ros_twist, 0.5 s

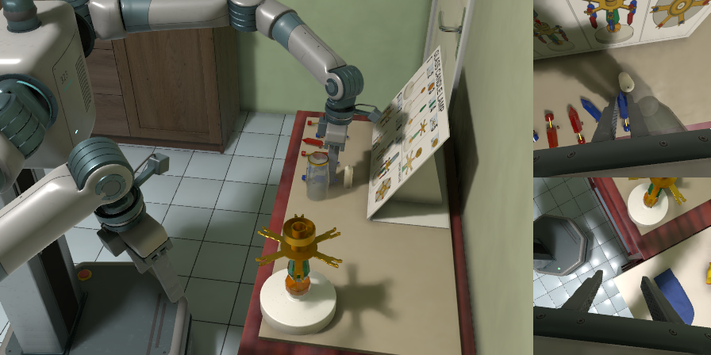R 387 -508 245, 14 15 -98, 71 -71 -1, 75. L 703 19 30, -8 -6 -100, -15 -99 7, 18. Camera 592 -1168 988, -3 78 -63, 100 2 -2

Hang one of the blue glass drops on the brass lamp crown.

right_twist: {linear: {x: 0.000, y: 0.000, z: 0.000}, angular: {x: 0.00, y: 0.00, z: 0.00}}
right_gripper: {position: 0.075}
left_twist: {linear: {x: -0.001, y: -0.002, z: 0.000}, angular: {x: 0.00, y: 0.00, z: 0.00}}
left_gripper: {position: 0.013}
